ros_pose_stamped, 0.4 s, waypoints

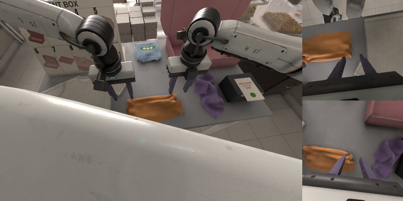R 420 -29 862, 0 1 -100, 39 -92 -1, 56. L 327 191 863, 0 0 -100, -40 92 0, 56. Base. Head 15 62. Camera 132 17 1264, 45 12 -88, 26 -97 0
right_pose: {position: {x: 0.4204, y: -0.0287, z: 0.8623}, orientation: {x: -0.980, y: -0.199, z: 0.001, w: 0.004}}
right_gripper: {position: 0.0558}
left_pose: {position: {x: 0.3266, y: 0.1907, z: 0.8625}, orientation: {x: -0.202, y: 0.979, z: 0.001, w: 0.002}}
left_gripper: {position: 0.0563}
base: {forward: 0.0000, left: 0.0000, turn_left: 0.000}
head: {pan: 0.263, tilt: 1.084}

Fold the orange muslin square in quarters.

right_pose: {position: {x: 0.4194, y: -0.0288, z: 0.8624}, orientation: {x: -0.986, y: -0.169, z: 0.001, w: 0.000}}
right_gripper: {position: 0.0438}
left_pose: {position: {x: 0.3266, y: 0.1907, z: 0.8624}, orientation: {x: -0.206, y: 0.978, z: 0.001, w: 0.002}}
base: {forward: -0.0001, left: 0.0000, turn_left: 0.000}
